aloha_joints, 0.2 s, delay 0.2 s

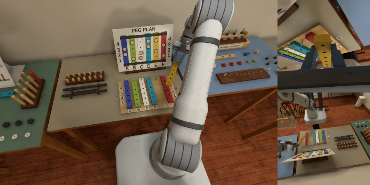R joints 24 48 79 8 87 4, 544 -183 93, -44 36 -82, -55 -83 -7, 29. Torso joints 468. Base. Camera -6 139 675, 55 -9 -83, -16 -99 0
[0.425, 0.830, 1.384, 0.148, 1.519, 0.078, 0.27, 0.468, 0.000, 0.000, 0.000]

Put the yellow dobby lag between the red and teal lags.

[0.266, 0.770, 1.561, 0.051, 1.418, -0.032, 0.17, 0.468, 0.000, 0.000, 0.000]
